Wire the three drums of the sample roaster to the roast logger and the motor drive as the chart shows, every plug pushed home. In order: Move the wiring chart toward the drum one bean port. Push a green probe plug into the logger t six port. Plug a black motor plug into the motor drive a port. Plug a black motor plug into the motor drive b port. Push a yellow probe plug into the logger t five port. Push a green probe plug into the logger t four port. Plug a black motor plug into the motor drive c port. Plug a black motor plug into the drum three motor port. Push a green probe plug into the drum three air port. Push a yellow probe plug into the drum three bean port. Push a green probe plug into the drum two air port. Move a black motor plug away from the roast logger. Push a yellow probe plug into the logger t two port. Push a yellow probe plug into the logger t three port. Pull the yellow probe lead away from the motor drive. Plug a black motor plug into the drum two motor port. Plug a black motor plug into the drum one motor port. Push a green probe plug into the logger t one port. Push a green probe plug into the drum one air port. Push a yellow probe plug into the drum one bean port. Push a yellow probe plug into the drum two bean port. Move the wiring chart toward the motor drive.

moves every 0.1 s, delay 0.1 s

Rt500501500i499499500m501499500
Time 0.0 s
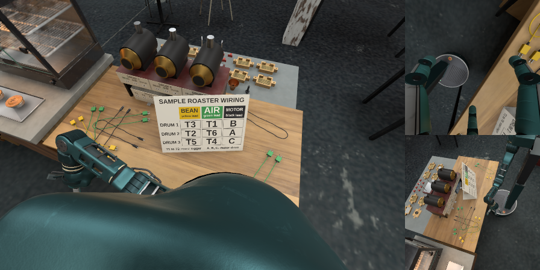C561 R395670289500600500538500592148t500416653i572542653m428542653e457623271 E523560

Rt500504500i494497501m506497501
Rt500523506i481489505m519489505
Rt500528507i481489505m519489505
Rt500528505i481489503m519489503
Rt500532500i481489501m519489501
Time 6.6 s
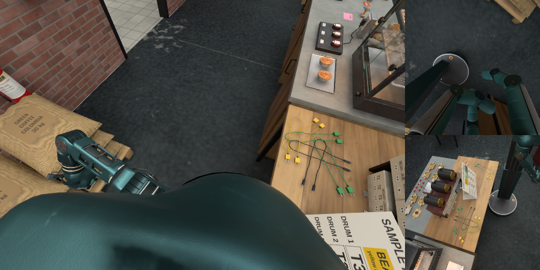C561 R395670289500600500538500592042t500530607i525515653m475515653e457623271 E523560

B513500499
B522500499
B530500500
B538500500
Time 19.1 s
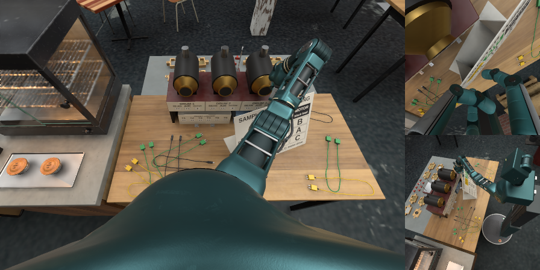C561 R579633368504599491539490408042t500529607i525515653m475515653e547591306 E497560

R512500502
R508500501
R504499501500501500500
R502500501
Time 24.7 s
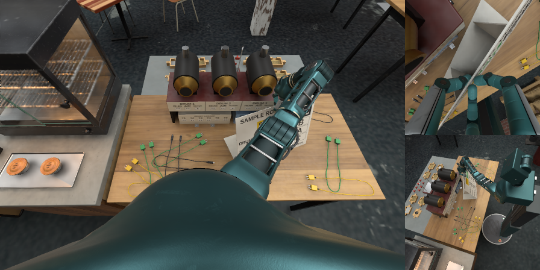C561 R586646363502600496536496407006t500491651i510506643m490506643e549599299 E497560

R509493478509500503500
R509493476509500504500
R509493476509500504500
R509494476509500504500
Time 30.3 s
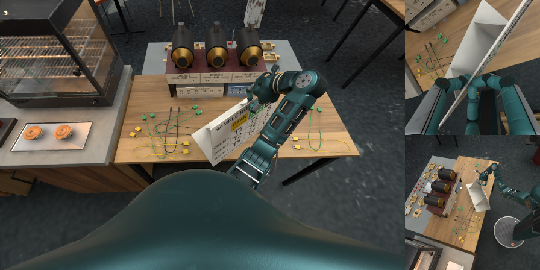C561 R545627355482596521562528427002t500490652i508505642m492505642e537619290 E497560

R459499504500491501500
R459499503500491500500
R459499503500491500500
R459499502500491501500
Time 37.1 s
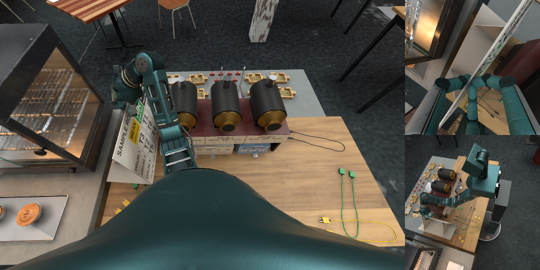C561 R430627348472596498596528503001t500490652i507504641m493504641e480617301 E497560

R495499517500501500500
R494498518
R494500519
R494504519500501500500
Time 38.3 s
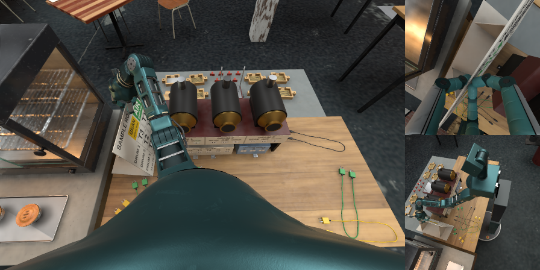C561 R419641359483598498598517502001t500490652i507504641m493504641e472610304 E497560

R476506499501500490500
R476506499501500491500
R477507499500500491500
R477508499500500491500
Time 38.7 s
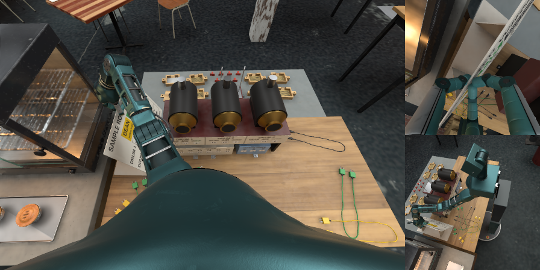C561 R408644359499600498600501502001t500490652i507504641m493504641e462602305 E497560

R480507499501500492500
R484506499501500493500
R488505500501500495500
R491503500500500497500
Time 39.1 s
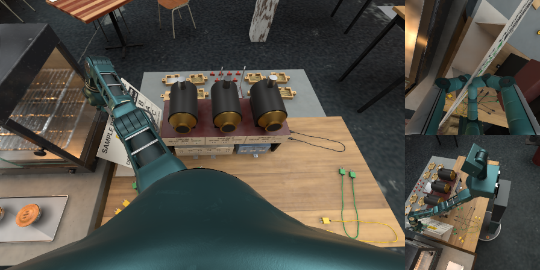C561 R403647359508600499600492502001t500490652i507504641m493504641e454592306 E497560

R495502500500500498500
R496502499
R497502500501500499500
R497502500
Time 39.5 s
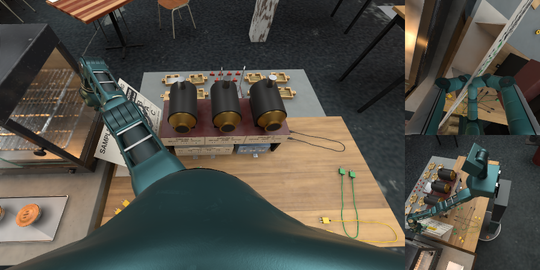C561 R400647359510599500599490502001t500490652i507504641m493504641e451587307 E497560

hold
R499503500
hold
hold
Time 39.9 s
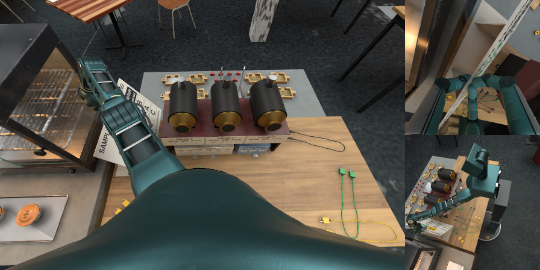C561 R400647359511599500599489502001t500490652i507504641m493504641e451587307 E497560

Rt500490499i509505501m491505501
Rt500490498i508505500m492505500
Rt500489498i511507504m489507504
Rt500486500i514508506m486508506
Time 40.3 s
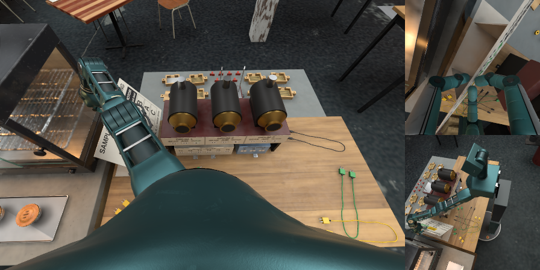C561 R400648359511599500599489502022t500480650i516509642m484509643e452587306 E497560

Rt500484502i516509507m484509507
Rt500491502i516509506m484509506
R500501500499500500500t500497500i516509504m484509504
Rt500499500i517510502m484509502
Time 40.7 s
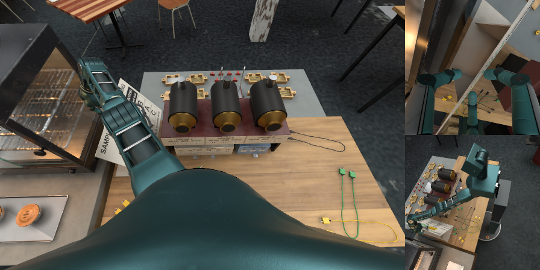C561 R400648359511599499599489502060t500468651i536521650m464521650e452586307 E497560

Rt500497501i511507502m489507502
R500499500i506503502m494503502
hold
Ri499500501
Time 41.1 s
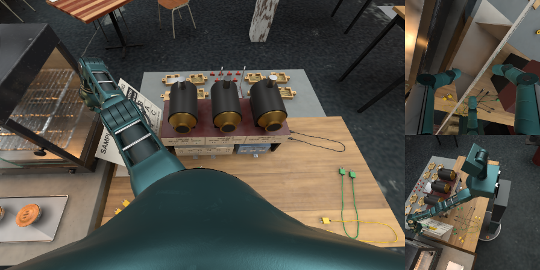C561 R400648359511599499599489502075t500465652i544525652m456525652e451586307 E497560

R500499500
R500495500
R499489500m501500500
R498483500
R498478500
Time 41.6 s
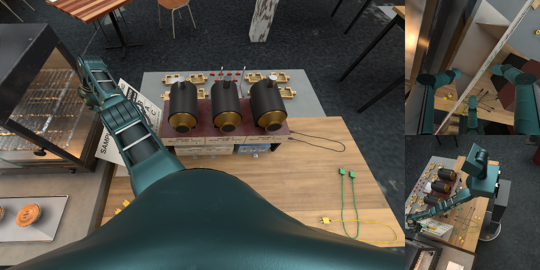C561 R400645359511599499599489502074t500465652i544525652m456525652e451585307 E497560

R498477500
R498479500
R498483500
R499487500
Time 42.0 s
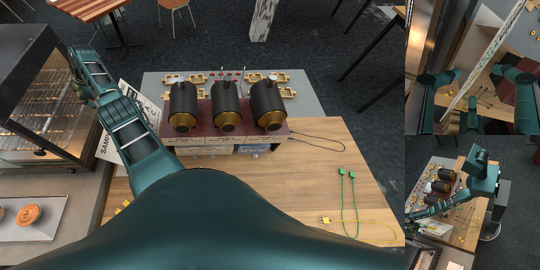C561 R399635359511599499599489502074t500465652i543525652m456525652e450583307 E497560

R499491500
R499494500
hold
hold
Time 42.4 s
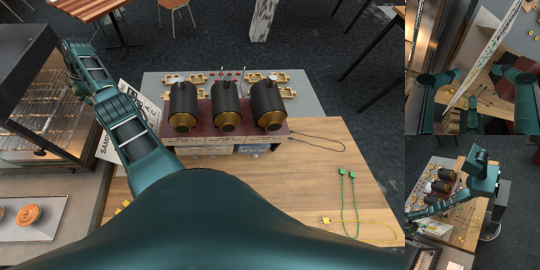C561 R399633359511599499599489502074t500465652i543525652m456525652e450581308 E497560

hold
Rt500512503i488493501m512493501
Rt500519498
Rt500528488i488493500m512493500
Rt500530482i490494499m510494499
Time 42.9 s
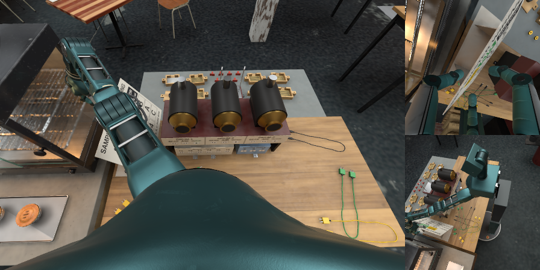C561 R399633359511599499599489502044t500485650i533519653m467519653e450581308 E497560

Rt500527480
Rt500520484m505497500
Rt500517484i498499500
Rt500515486
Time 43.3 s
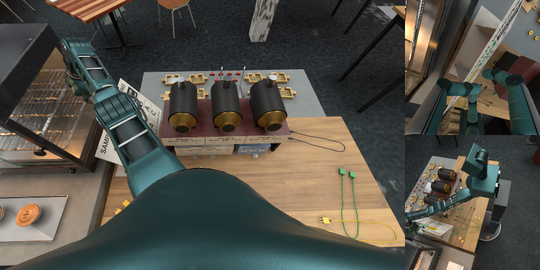C561 R399633359511599499599489502034t500516627i526515652m474515653e450581308 E497560

Rt500513480
Rt500508487
Rt500503492
Rt500500495
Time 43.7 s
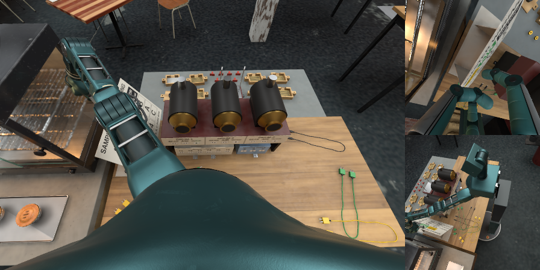C561 R399633359511599499599489502041t500528609i526515652m475515653e450581308 E497560

R501499500t500500495
R501493499t500500495
R503488499500500499500
R507491497500499498500
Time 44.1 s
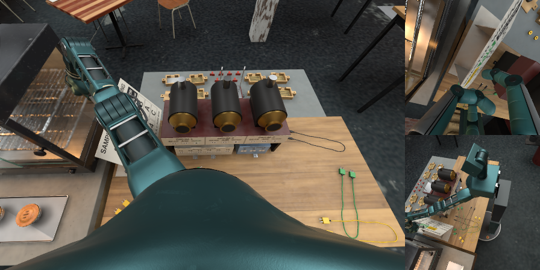C561 R399630359511599499599489502041t500528603i526515652m475514653e450581308 E497560

R514498494500498497500
R522509490500496496500t500500501
R529517488500495495500
R536526485500495493500
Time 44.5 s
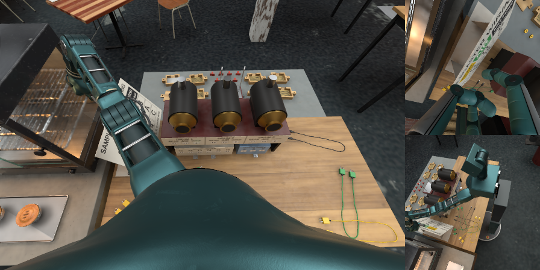C561 R408633355516599500598484507041t500528603i526515652m475514653e453592305 E497560

R541530483501494492500t500501501
R541531482501494492500t500501502
R537528484500495493500t500501502
R531524487500496494500t500500502
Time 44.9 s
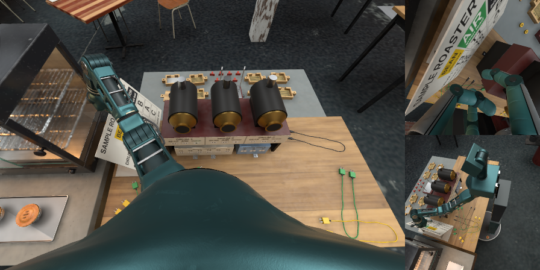C561 R424645348526597504595474514042t500529605i526515652m475514653e461610299 E497560

R526520489500496495500t500500501
R519515492500497496500
R514511494500498497500
R509507496
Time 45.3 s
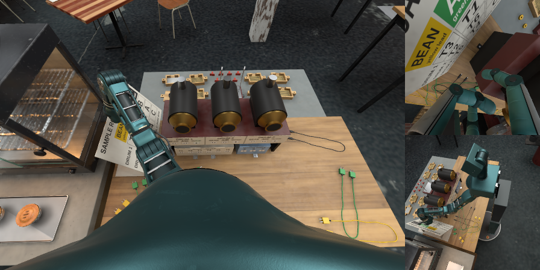C561 R433651345531595505593469518042t500530606i526515652m475514653e466617294 E497560

R506505497500499498500
hold
hold
hold
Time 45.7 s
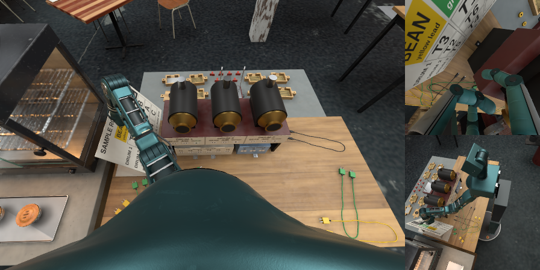C561 R435653344532594506592467519042t500530606i526515652m475514653e466618293 E497560

B499500500
B493500500
B486500500
B484500500
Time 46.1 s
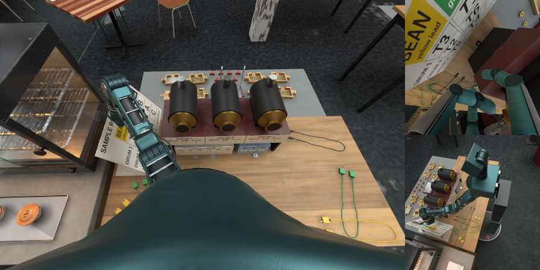C561 R435653343533594505592467519042t500530606i526515652m475514653e466618292 E497560

B490500500
hold
hold
hold
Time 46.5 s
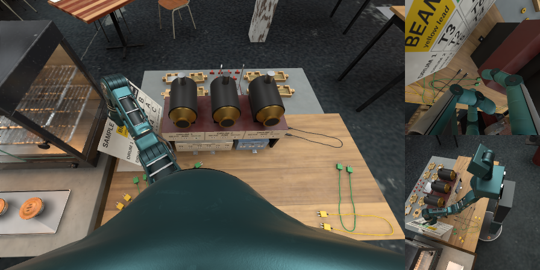C560 R435653344532594506592467519042t500530606i526515652m475514653e466618295 E497560

hold
hold
hold
R502505492501499499500
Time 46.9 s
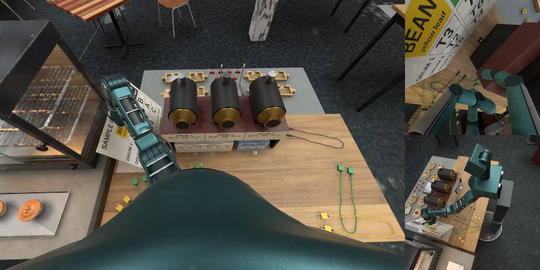C561 R435653344532594506592467519042t500529606i526515652m475514653e466618293 E497560

R505513489
R508523483502498498500
R511528476503496497500
R517534465504494496500
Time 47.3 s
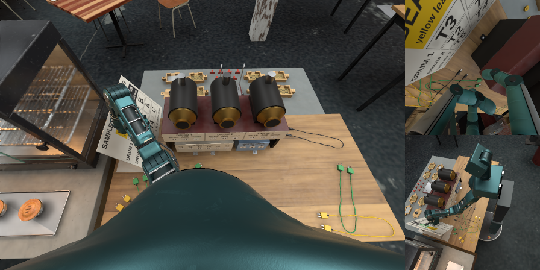C561 R438661336535593509591464521042t500530606i526515652m475514653e470626284 E497560

R523535458504492495500
R531535457503491494500
R538533462502491494500
R547530470502491494500
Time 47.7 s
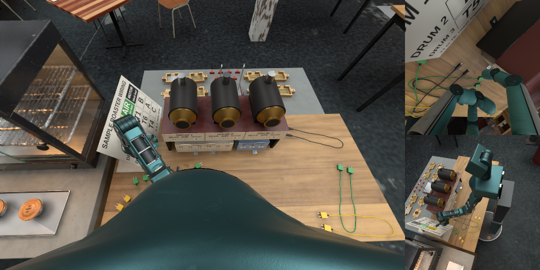C561 R453677319541589520584455532042t500529606i526515652m475514653e481639267 E497560

R553527476501491495500
R557525479500490495500
R557524481500491495500
R553521483501492495500
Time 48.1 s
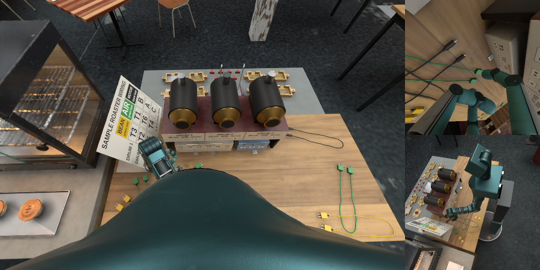C561 R477688310543586526575450542042t500530606i526515652m475514653e496644249 E497560

R547518485501493496500
R540515488500494496500
R533513490500495497500
R524510493500496497500
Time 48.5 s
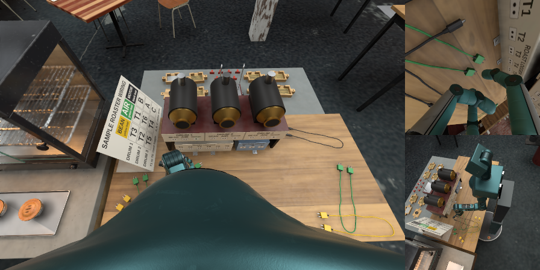C561 R493694305544584531569446548042t500530606i526515652m475514653e502644236 E497560

R517507495500497498500
R510504497
R506502498500499499500
hold
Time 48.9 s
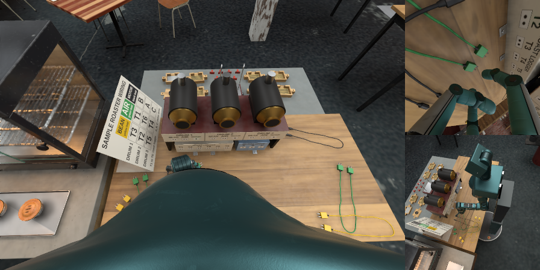C561 R497695305545584532567445550042t500530606i526515652m475514653e503644233 E497560

R501501500
hold
hold
hold
R500504501
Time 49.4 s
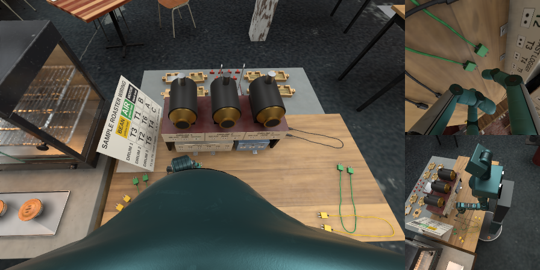C561 R497695304545583532567445550042t500530606i526515652m475514653e503644232 E497560

R500509502500501501500
R501515503
R501519504500501501500
R500520503499501501500
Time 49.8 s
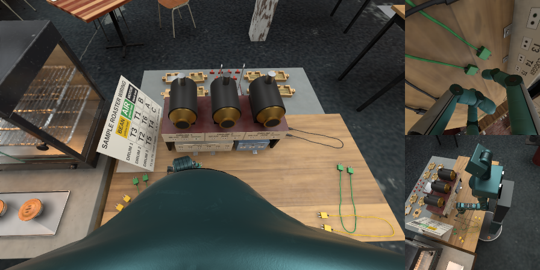C561 R497701306545584531568446549042t500529606i526515652m475514653e503644233 E497560

R499518502
R500514501
R500511500
R500507500
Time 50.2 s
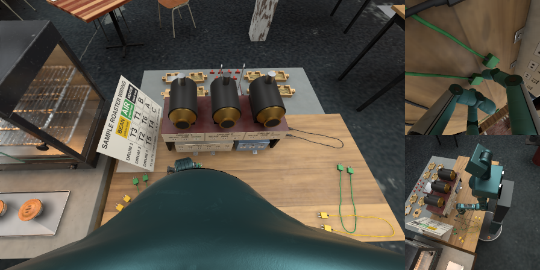C561 R497708306544584530569446549042t500530606i526515652m475514653e502644234 E497560

R500504500
hold
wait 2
Ri492496501m508496501
Ri484491494m516491493
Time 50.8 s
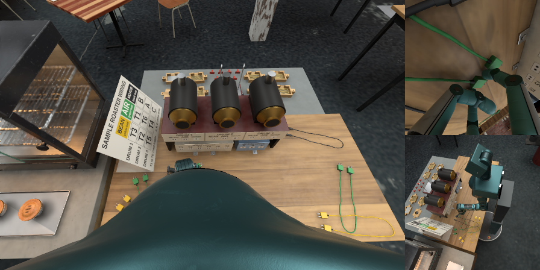C561 R497709306544585530569447549042t500530606i525515652m475514653e502644234 E497560

Ri483490492m517490492
Ri484491491m516491491
Ri484491491m516491491
hold
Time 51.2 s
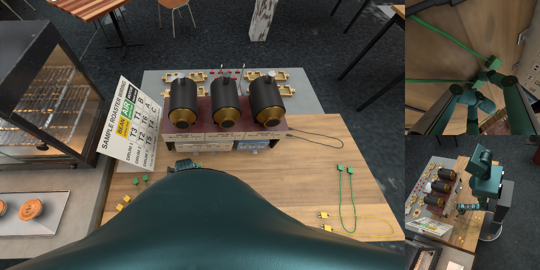C561 R497709306544584530569447549031t500529606i518511651m482510651e502644234 E497560

hold
hold
hold
hold
